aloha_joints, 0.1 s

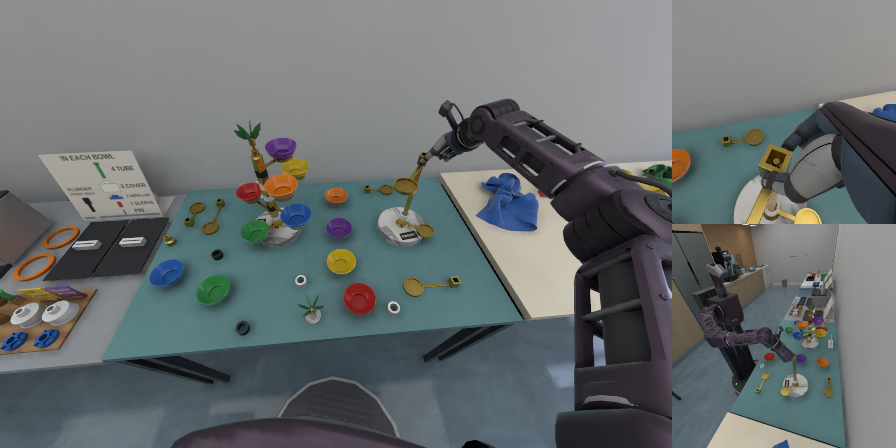R joints 89 32 -84 60 80 -55 65, 697 -139 301, 7 54 -84, 91 -37 -17, 10, tips 14 23 105, 13 53 105, 5 38 53, -9 36 47, -18 35 42. Torso joints 672. Base. Head 10 49. Camera 128 11 650, 64 11 -76, 17 -99 0
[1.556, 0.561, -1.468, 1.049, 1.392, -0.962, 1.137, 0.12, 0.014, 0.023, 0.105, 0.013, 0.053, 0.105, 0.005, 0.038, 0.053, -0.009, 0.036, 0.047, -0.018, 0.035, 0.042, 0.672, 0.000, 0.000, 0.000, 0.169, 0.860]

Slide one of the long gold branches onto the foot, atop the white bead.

[1.559, 0.558, -1.466, 1.042, 1.399, -0.972, 1.131, 0.00, 0.020, 0.060, 0.086, 0.020, 0.021, 0.087, 0.005, 0.038, 0.053, -0.009, 0.036, 0.047, -0.018, 0.034, 0.043, 0.672, 0.000, 0.000, 0.000, 0.167, 0.860]
